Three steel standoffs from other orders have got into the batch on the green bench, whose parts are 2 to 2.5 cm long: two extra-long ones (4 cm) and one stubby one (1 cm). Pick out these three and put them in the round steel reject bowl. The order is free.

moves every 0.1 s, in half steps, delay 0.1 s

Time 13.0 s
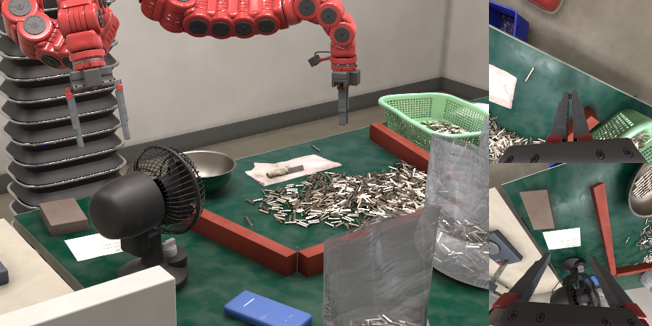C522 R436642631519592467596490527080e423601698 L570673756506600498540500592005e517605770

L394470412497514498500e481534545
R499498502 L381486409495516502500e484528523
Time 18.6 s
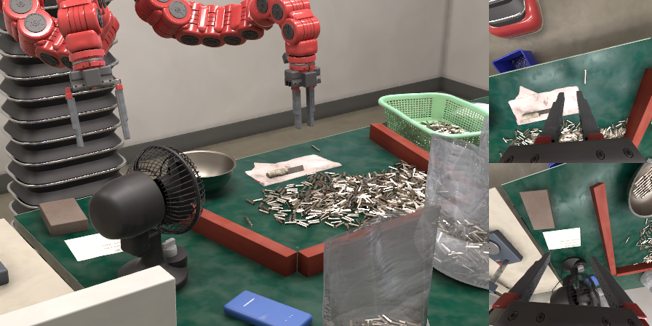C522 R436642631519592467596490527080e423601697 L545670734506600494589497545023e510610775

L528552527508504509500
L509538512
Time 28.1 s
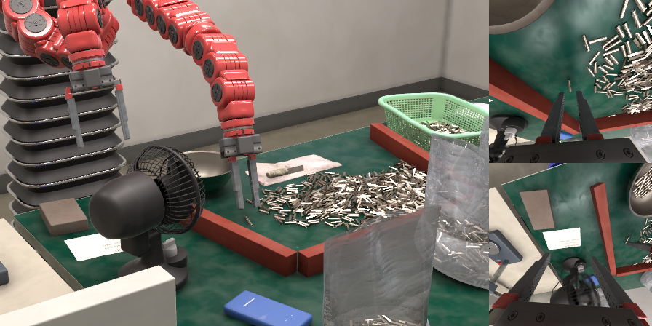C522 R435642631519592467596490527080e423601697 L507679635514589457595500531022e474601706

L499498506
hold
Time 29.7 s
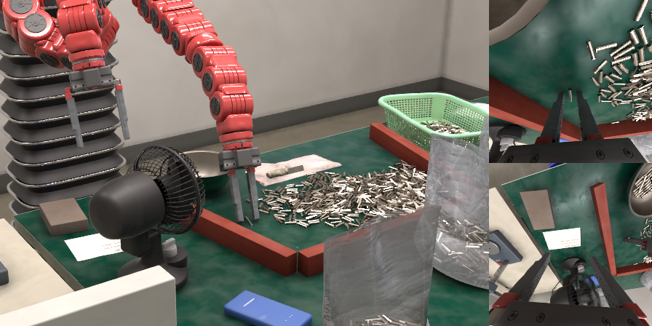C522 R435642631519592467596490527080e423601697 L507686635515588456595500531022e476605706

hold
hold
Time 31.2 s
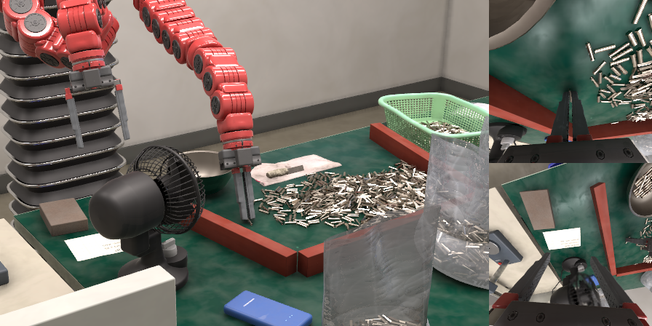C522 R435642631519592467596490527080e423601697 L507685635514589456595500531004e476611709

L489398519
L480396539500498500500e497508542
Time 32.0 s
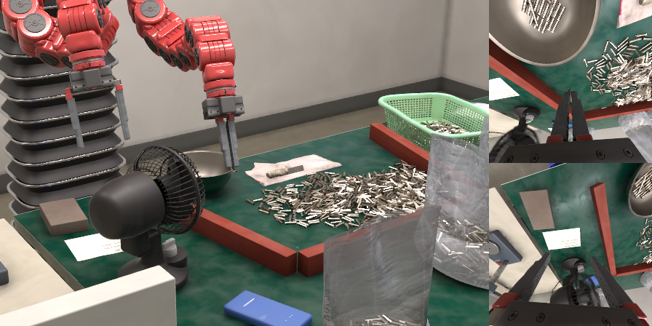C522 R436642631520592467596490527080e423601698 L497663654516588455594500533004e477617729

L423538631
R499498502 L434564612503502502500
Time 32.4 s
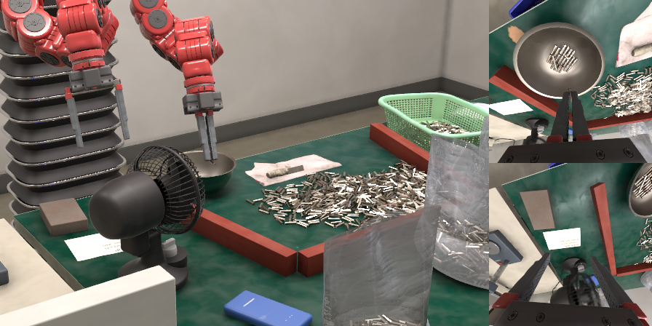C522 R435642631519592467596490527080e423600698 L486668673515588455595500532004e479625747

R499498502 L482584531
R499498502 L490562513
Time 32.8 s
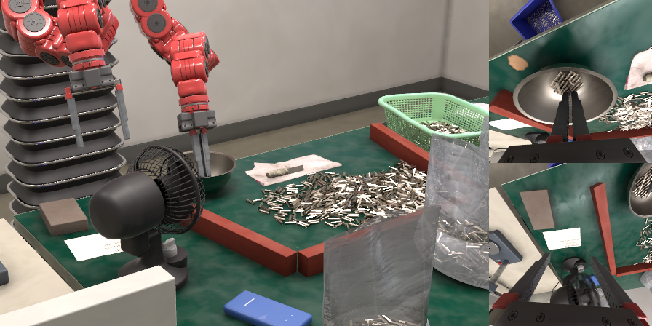C522 R435642631519592467596490527080e423600698 L483681678515589456595500532004e476633755

hold
hold
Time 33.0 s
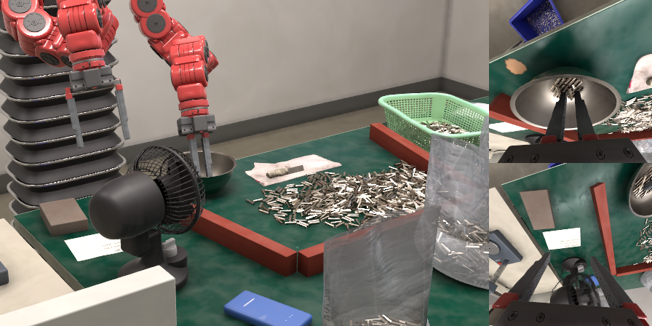C522 R435642631519592467596490527080e423601698 L483683678515588456595500532016e475635756

hold
hold
hold
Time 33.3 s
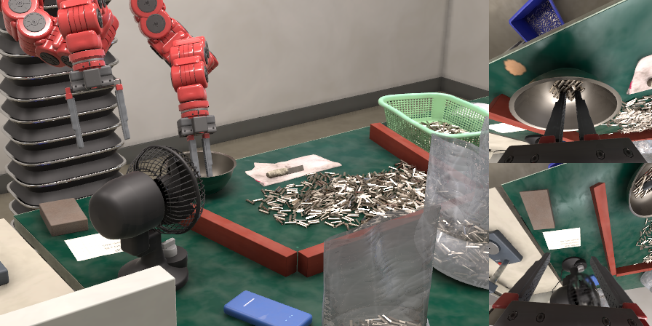C522 R435642631519592467596490527080e423601698 L483683678515588456595500532016e475635756

hold
L500498500
hold
hold
L500496500
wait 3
L499484502502500501500
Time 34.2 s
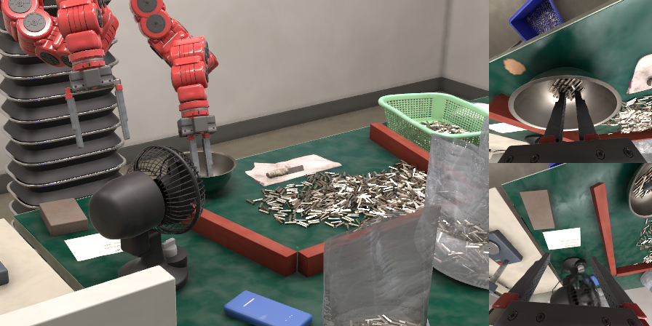C522 R435642631519592467596490527080e423601698 L483683678515588456595500532016e475635756

L501468503506500501500
L504438505515500502500e519450458
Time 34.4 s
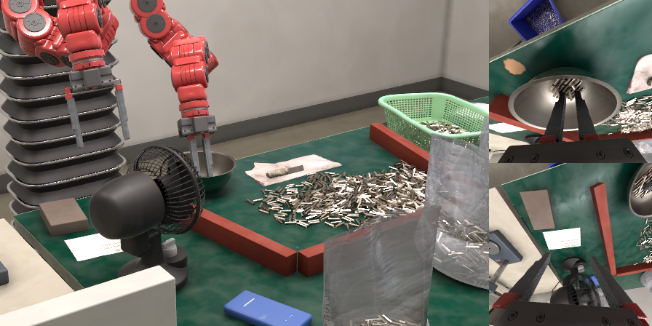C522 R435642631519592467596490527080e423601698 L483683678515589456595500532016e475635756

L510410506521500503524e534418441
L522388515529500505500e551384435
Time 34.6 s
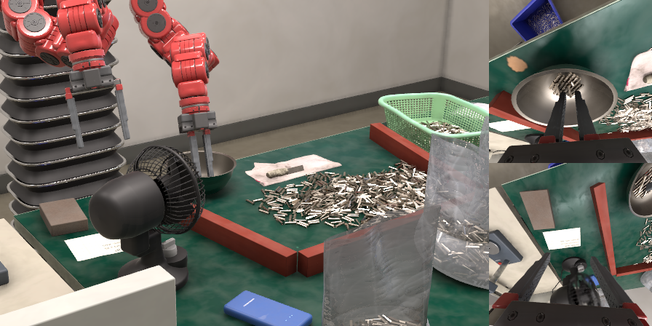C522 R435642631519592467596490527080e423601698 L483678678514590459595500532016e478629752

L534374522532498504540e556364438
L545376530528498504540e559362460
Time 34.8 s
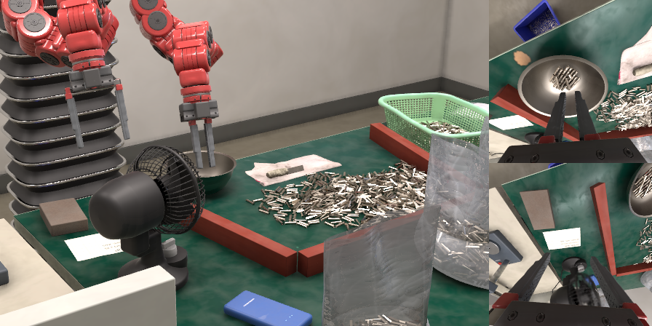C522 R435642631519592467596490527080e423601698 L484672679513592464595499532023e480625749

Re498500499 L552386534520498502540e553374484
L550408533511500501528e543398506
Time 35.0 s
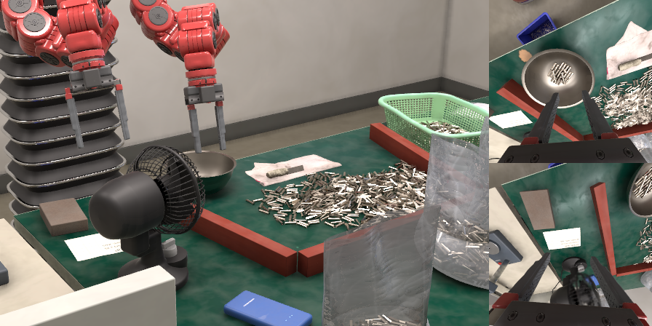C522 R435642631519592467596490527080e423600698 L487663680512595472595497532052e484615745

L542432531
L528456520
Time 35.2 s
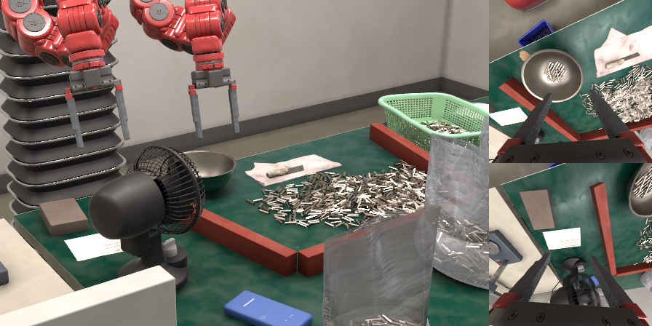C522 R435642631519592467596490527080e423600698 L491655683512596475595496532080e488606745

hold
hold
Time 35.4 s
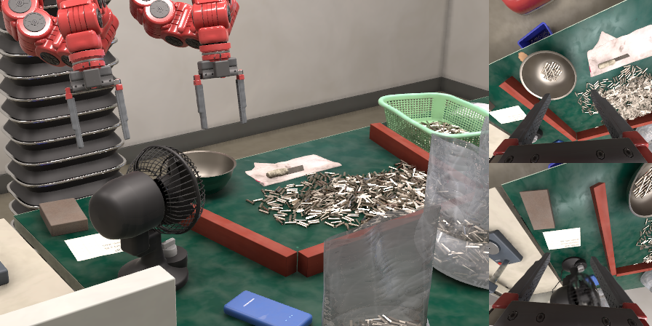C522 R435642631519592467596490527080e423600698 L495650685512596476595496532080e491601747

R499498502
L499498502
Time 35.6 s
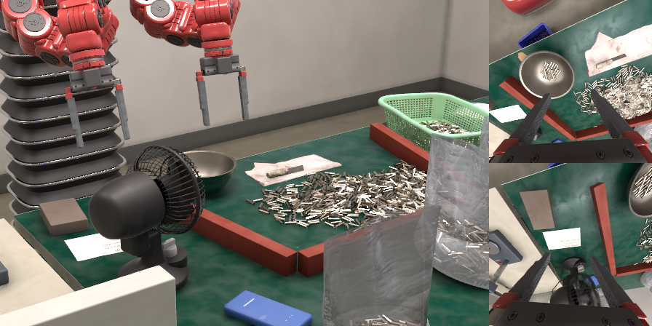C522 R435642631519592467596490527080e423600698 L495649685512596476595496532080e491600747

hold
hold
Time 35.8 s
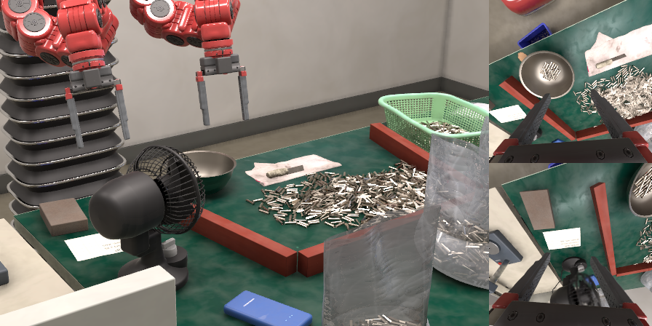C522 R435642631519592467596490527080e423600698 L495649685512596476595496532080e491600747

hold
hold
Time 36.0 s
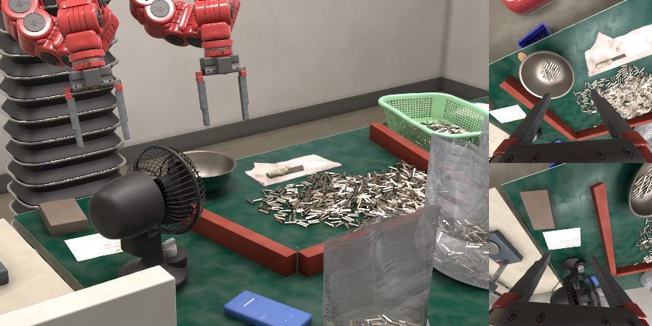C522 R435642631519592467596490527080e423600698 L495649685512596476595496532080e491600747

hold
hold
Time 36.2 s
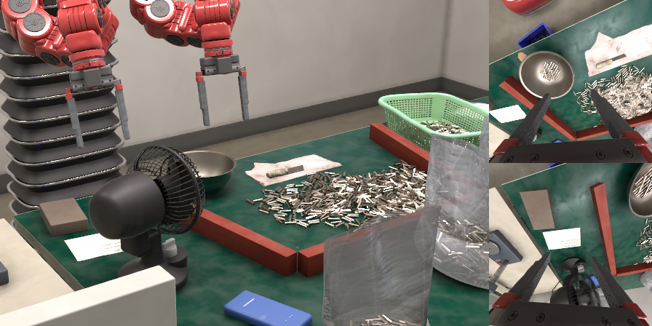C522 R435642631519592467596490527080e423600698 L495649685512596476595496532080e491600747

hold
hold
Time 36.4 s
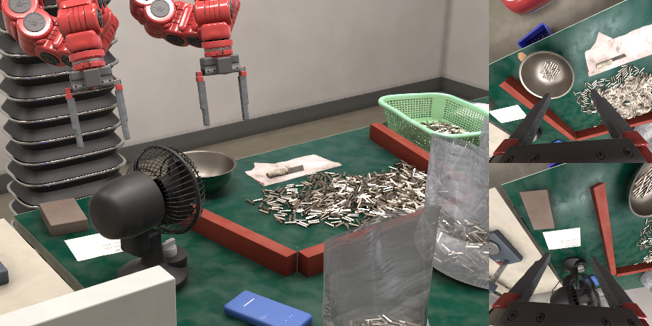C522 R435642631519592467596490527080e423600698 L495649685512596476595496532080e491600747

done
